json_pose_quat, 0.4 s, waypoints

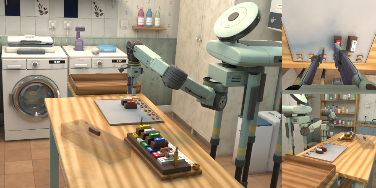R 615 -200 115, -1 1 -100, 3 -100 -1, 27. Base. Camera 1213 1740 708, -30 -91 -28, -95 30 6
{"arm": {"position": [0.615, -0.200, 0.115], "rotation": [0.004, -1.000, -0.016, 0.005], "gripper": 0.027}, "base": [0.000, 0.000, 0.000]}

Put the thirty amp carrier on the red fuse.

{"arm": {"position": [0.610, -0.234, 0.083], "rotation": [0.002, -1.000, -0.011, 0.001]}, "base": [0.000, 0.001, 0.000]}
